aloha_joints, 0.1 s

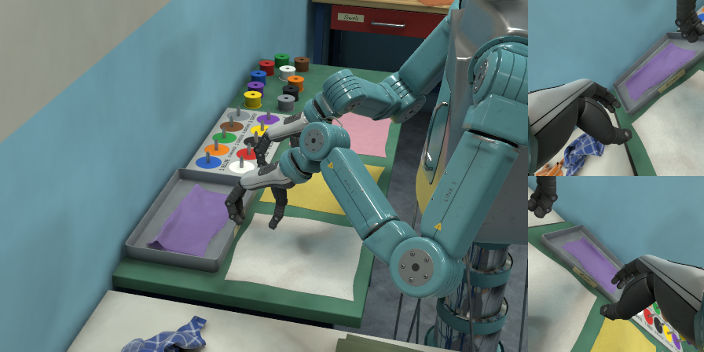R joints 32 12 -57 114 -6 -98 58, 433 -39 130, 9 -1 -100, 99 -5 9, 46, tips 15 16 125, 21 77 126, 5 77 125. L joints 19 27 -33 124 6 -86 39, 444 161 131, 9 0 -100, -99 5 -9, 47, tips 15 -16 124, 22 -78 125, 5 -77 126. Torso joints 390. Base. Camera 229 1361 917, 15 -86 -49, -98 -18 2
[0.328, 0.469, -0.584, 2.164, 0.108, -1.493, 0.680, 0.49, 0.015, -0.016, 0.124, 0.022, -0.078, 0.125, 0.005, -0.077, 0.126, 0.558, 0.214, -0.986, 1.992, -0.113, -1.712, 1.019, 0.48, 0.015, 0.016, 0.125, 0.021, 0.077, 0.126, 0.005, 0.077, 0.125, 0.390, 0.000, 0.000, 0.000]

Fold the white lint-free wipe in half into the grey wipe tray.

[0.296, 0.477, -0.586, 2.170, 0.098, -1.473, 0.689, 0.48, 0.014, -0.016, 0.124, 0.022, -0.077, 0.125, 0.005, -0.077, 0.126, 0.537, 0.216, -0.995, 1.993, -0.121, -1.708, 1.028, 0.48, 0.014, 0.016, 0.125, 0.021, 0.077, 0.126, 0.005, 0.077, 0.125, 0.390, 0.000, 0.000, 0.000]
